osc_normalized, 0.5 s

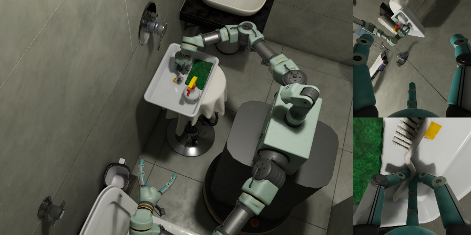R 595 -316 750, 19 -2 -98, 96 -20 19, 3, tips 0 -13 145, 5 5 144, -6 5 143. L 455 353 985, 18 -89 -41, 25 45 -86, 142, tips 0 82 147, 71 -41 147, -71 -41 147. Camera 247 737 2377, 14 -42 -90, -93 -36 2

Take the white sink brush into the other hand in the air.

[0.000, 0.017, 0.244, 0.027, 0.004, -0.055, 0.75, 0.000, 0.000, 0.000, 0.007, -0.001, 0.007, -0.010, -0.004, 0.010, -0.001, -0.078, 0.077, 0.071, -0.042, 0.044, -0.71, 0.000, -0.082, 0.002, -0.075, 0.045, 0.002, 0.075, 0.045, 0.002]
